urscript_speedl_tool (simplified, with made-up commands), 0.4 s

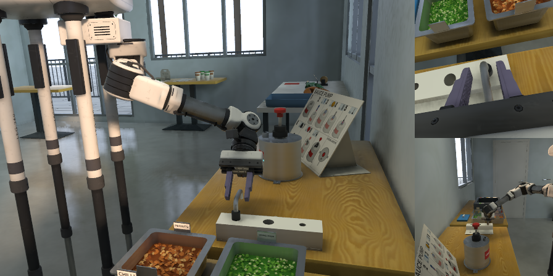R 58 364 838, -20 63 -75, -96 0 26, 38. Base. Camera 467, -1 25 97, 100 5 0

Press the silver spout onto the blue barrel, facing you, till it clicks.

speedl(in_tool([-0.001, 0.000, 0.045, 0.00, 0.00, 0.00]), a=5)
rq_move(255)
set_base([0.000, 0.000, 0.000])
